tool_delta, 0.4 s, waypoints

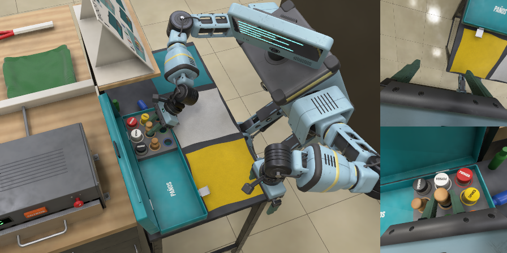R -103 1214 804, -66 70 -26, -37 0 93, 30. L 266 1049 467, 0 100 0, -35 0 94, 110. Base. Camera 1278, 4 83 56, 100 -5 0

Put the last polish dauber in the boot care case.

R493500508500500500492 L500500500 B500499500
